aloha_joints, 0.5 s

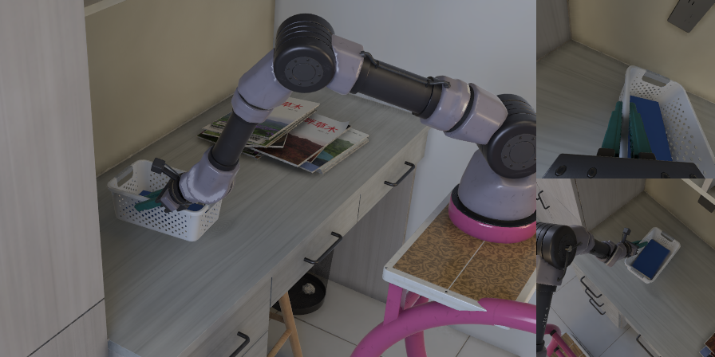R joints -38 63 -17 97 -155 34 -26, 944 139 125, 81 -4 -58, 15 -95 28, 10. Camera -132 1379 1199, 44 -73 -52, -84 -54 5
[-0.656, 1.103, -0.300, 1.698, -2.703, 0.592, -0.460, 0.13]

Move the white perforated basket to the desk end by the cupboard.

[-0.787, 1.146, -0.289, 1.608, -2.640, 0.553, -0.516, 0.00]
